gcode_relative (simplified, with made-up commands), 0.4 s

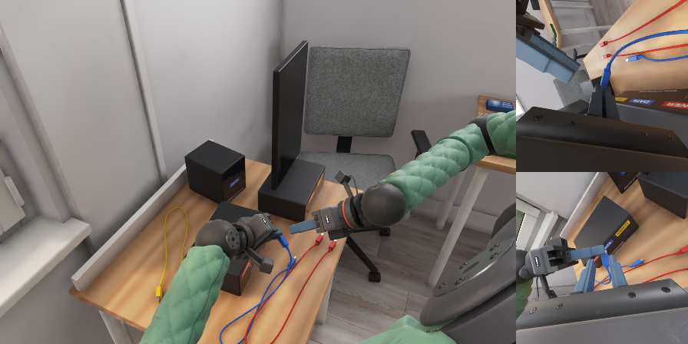R 524 47 928, 67 45 -59, 11 -85 -52, 25. L 568 80 894, 11 -83 -55, 32 55 -77, 3. Base. Camera 89 499 1596, 62 -47 -63, -61 -79 -1

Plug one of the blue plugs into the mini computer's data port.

T1 G91 G1 X-10.8 Y9.5 Z-23.7 A1.7 B-1.1 C-0.7 S25.0
T2 G91 G1 X0.0 Y0.0 Z0.0 A0.0 B0.0 C0.0 S0.0
